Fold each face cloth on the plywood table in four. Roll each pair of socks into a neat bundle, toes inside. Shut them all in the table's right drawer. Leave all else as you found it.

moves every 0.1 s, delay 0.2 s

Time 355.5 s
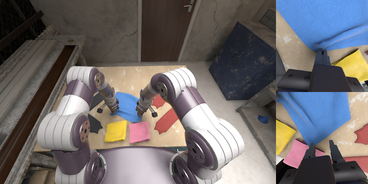C552 R506678344492599506570502572045e527562305 L458687352499600500565500424004e456569317 E500552

R493510496498511498500
R496510497499506498500
R498509498499503499500
R498509498499502499500
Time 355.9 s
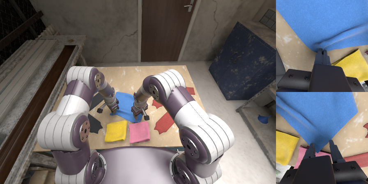C552 R501683342496600503582502557045e522566307 L458687352499600500565500424004e456569317 E500552

R499510499499502499500
R499510499499502499500
R500509499
R500508499500501499500
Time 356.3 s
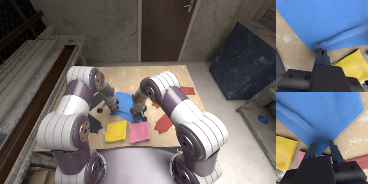C552 R501688342498600500584501554045e519570309 L458687352499600500565500424004e456569317 E500552

R500507498
R500505499500501499500
hold
hold
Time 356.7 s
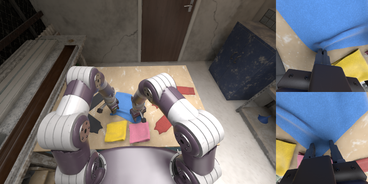C552 R500691342500600500585500553045e518573311 L458687352499600500565500424004e456569317 E500552

hold
R500503499500500500490
R500503499500500500490
R501503498500500500493
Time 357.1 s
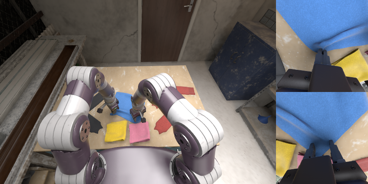C552 R500691342500600500585500552044e518573311 L458687352499600500565500424004e456569317 E500552

hold
hold
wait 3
R501503498499500500490
R501503498499500500490
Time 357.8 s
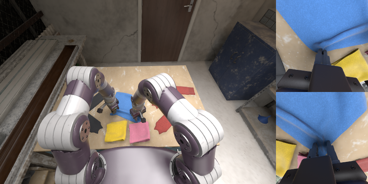C552 R500691342500600500585500552028e518573311 L458687352499600500565500424004e456569317 E500552

R501503499500500500496
hold
hold
hold
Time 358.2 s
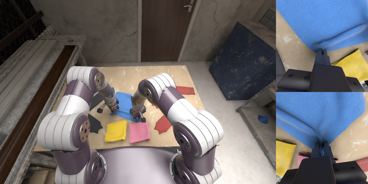C552 R500691342500600500585500552015e518574311 L458687352499600500565500424004e456569317 E500552

hold
hold
R501503498500500500492
R501503498500500500492
R501503498500500500494
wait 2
